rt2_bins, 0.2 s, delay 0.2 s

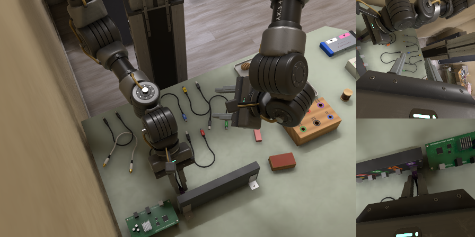R 607 -116 43, 49 6 -87, 13 -99 0, 12. L 521 21 269, -62 -45 -64, -78 39 48, 50. Camera 990 -182 998, -53 11 -84, 29 96 -6

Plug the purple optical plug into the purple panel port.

0 129 128 128 128 129 128 254 128 128 128 128 128 128 138
